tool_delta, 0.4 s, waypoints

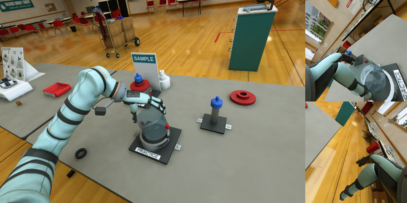R 560 272 -37, 0 100 0, 76 0 65, 81, tips 13 -10 103, 18 89 104, 3 90 105. L -62 330 360, 19 98 2, -98 19 -9, 81, tips 13 12 103, 18 -92 103, 3 -91 104. Base. Head 35 25. Camera 1271, -9 60 80, 99 15 0

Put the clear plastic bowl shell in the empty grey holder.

R500500500t500500500i500500500m500500500 L495509508500500501495t501475504i499516504m501508501 B500500500
